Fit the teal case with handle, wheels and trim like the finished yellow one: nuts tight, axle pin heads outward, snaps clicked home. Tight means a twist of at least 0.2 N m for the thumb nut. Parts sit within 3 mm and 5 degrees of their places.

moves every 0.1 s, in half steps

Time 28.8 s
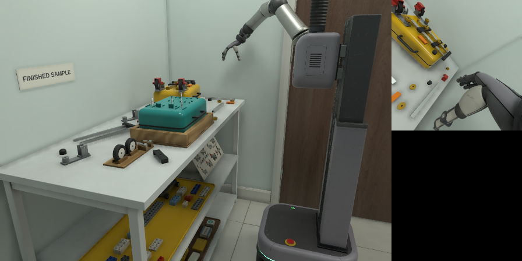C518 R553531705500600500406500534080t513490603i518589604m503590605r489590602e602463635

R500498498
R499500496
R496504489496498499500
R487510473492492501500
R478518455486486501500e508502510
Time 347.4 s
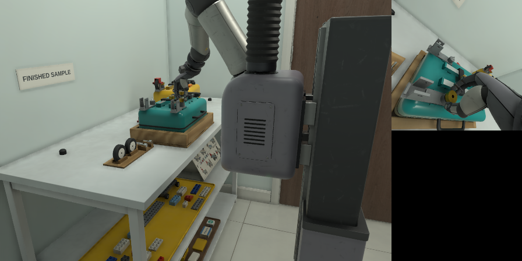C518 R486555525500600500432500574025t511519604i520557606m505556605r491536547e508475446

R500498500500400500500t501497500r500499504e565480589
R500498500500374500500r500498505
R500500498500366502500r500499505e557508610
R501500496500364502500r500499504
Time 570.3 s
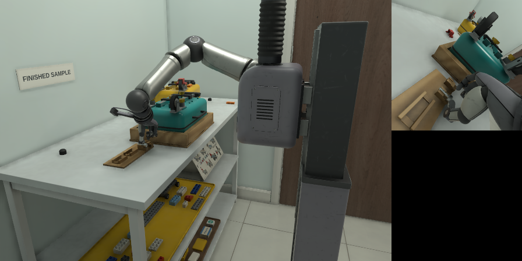C518 R455589491487599505531500595016t514519591i514559592m506537562r492534555e500509511

R502532500
R500520500
hold
R500504498
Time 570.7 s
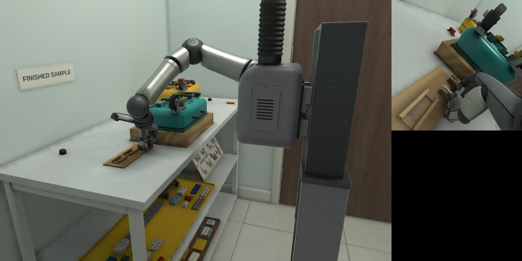C518 R455592491486599505531500595016t514519591i514559592m506537562r492534555e499510511

hold
hold
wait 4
R502498498t501505500i501495500
Re501504506
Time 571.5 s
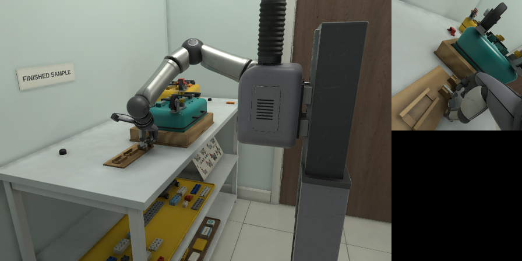C518 R455592491486599505531500595012t514522591i515556592m506537562r492534555e499511511

R503496496i500494500
R502498498t500502500i500495500
Rt500502500i500495500
Rt500502500i501494500
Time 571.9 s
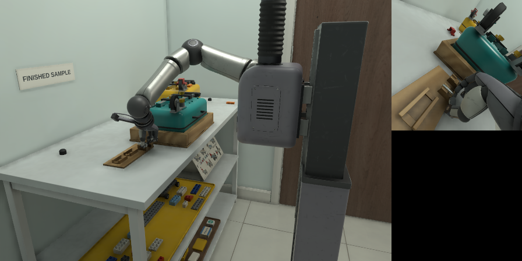C518 R455592491486599505531500595005t515525591i515550592m506537562r492534555e499511511

Rt500503500i501494500
Rt500499499i500499499
Rt500501498i500498498
Rt501504497i501496496m500500497r500500497
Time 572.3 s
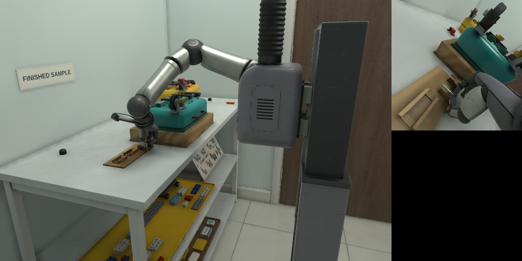C518 R455592491486599505531500595005t515525590i515548592m506537562r492534555e499511511

Ri501496498
Rt500505499i501496499
Rm500500497r500500498
Ri501495498r500500498
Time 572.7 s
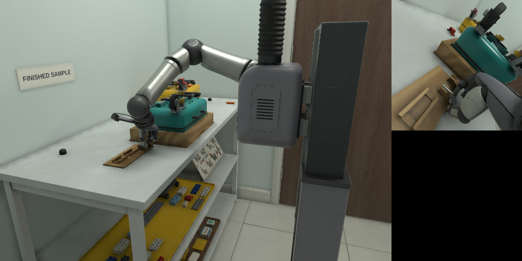C518 R455592491486599505531500595003t515526590i516548592m506537559r492534552e499511511

Rt500505498i500494497m500500497r500500498
hold
Ri501494497m500500497r500500498
hold
